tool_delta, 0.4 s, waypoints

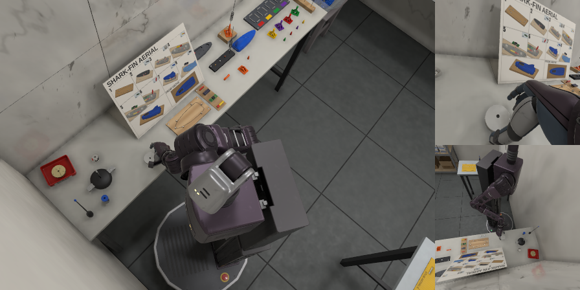R -101 1351 505, -40 91 -6, -15 0 99, 44, tips 12 0 104, 13 78 106, 5 37 63, -9 34 55, -18 33 50. Base. Camera 1389, 11 92 38, 99 -12 0

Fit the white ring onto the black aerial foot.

R500501515500500500496t500505500i500496500m500500500r500500499l500500500 B500500500
